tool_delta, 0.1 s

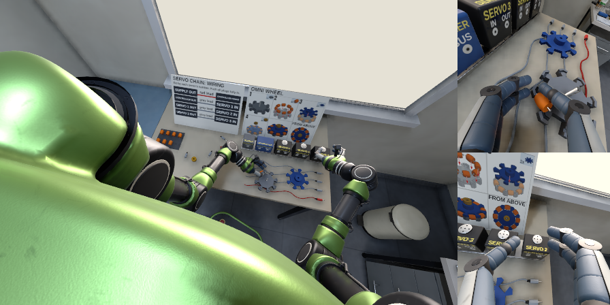R 475 742 379, 24 53 81, 95 -28 -10, 43, tips 0 -30 145, 12 29 147, -12 29 147. L 192 906 343, 82 58 4, 15 -14 -98, 12, tips 0 17 147, 12 -12 147, -12 -12 147. Base. Camera 939, 0 90 44, 100 0 0

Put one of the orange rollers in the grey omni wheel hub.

R500500500t500500500i500500500m500500500 L505501495501500500514t500509499i500492500m500492500
